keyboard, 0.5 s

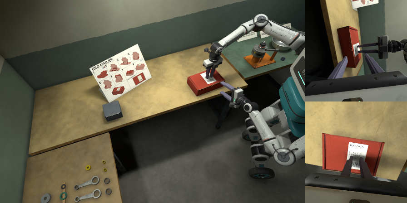R 363 1002 966, 0 100 0, 93 0 38, 26. L 424 975 820, -36 31 88, -12 -95 28, 70. Base. Camera 1895, -6 80 60, 100 7 0

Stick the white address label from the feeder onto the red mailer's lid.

R> d13 f10 s31
